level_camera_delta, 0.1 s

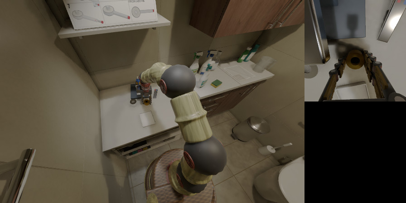R -49 733 564, 0 100 0, 99 0 11, 49. Base. Camera 756, 0 79 61, 100 0 0

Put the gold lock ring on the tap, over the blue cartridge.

R500491501502500501488
